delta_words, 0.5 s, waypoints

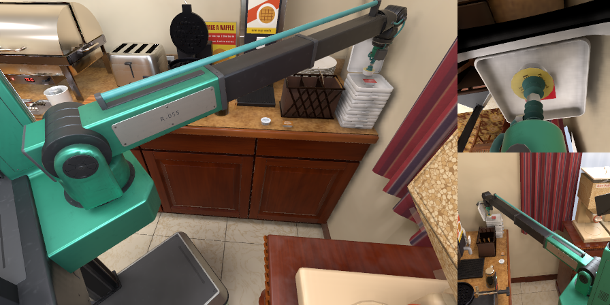R 587 383 916, 0 100 0, 100 0 -6, 0. Camera 1474, 0 68 73, 100 0 0

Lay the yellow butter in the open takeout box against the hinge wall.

R down 27 away 4 tipaway 0
